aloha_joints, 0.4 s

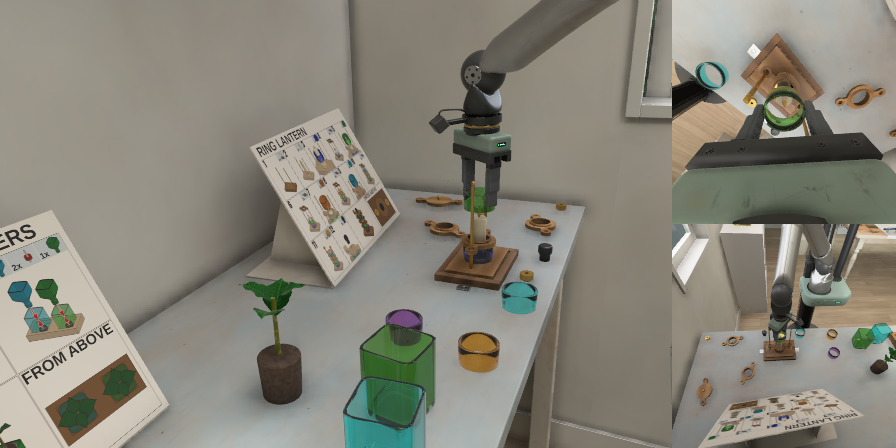R joints 64 34 39 101 -26 54 -66, 462 -297 149, 0 0 -100, 78 -63 0, 57. Torso joints 467. Base. Camera 209 742 489, 45 -83 -34, -89 -46 -6
[1.121, 0.596, 0.682, 1.764, -0.453, 0.945, -1.146, 0.52, 0.467, 0.000, 0.000, 0.000]

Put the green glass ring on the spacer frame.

[1.082, 0.675, 0.624, 1.799, -0.516, 0.837, -1.109, 0.49, 0.468, 0.000, 0.000, 0.000]
